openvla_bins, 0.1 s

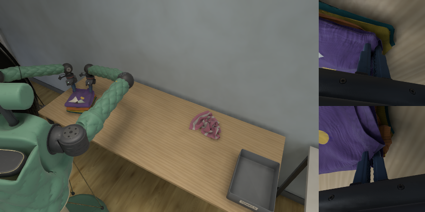R -607 -138 1900, -13 82 56, 4 -56 83, 7. L -751 -143 1905, 9 82 56, 6 -56 82, 6. Base. Camera 1332, 1 -72 -70

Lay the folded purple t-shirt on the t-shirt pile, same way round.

128 128 128 128 128 128 16 128 128 128 128 128 128 10 128 128 128
